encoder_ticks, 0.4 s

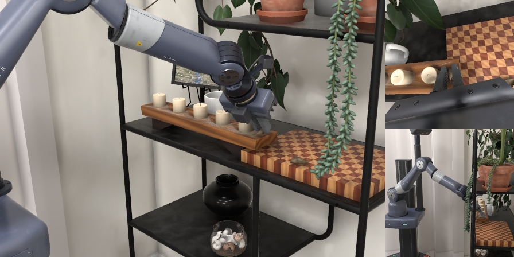R joints -68 52 62 36 35 -56, 244 670 74, -11 64 -76, 98 18 0, 13. Torso joints 406. Camera 945 -189 438, -70 64 -32, 68 73 -3
1271,2643,2748,2462,2450,1406,13,406

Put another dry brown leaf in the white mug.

1276,2633,2752,2471,2453,1401,12,406
